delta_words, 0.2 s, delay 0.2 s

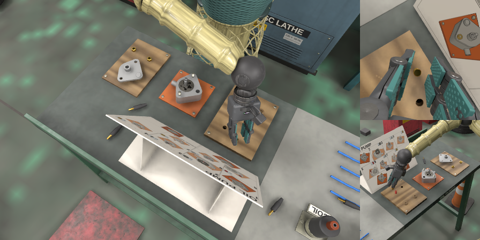R 191 749 322, 6 93 -36, -99 0 -17, 28. Camera 824, 0 89 45, 100 0 0

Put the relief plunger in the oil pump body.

R down 23 near 8 tipaway 0 close 1
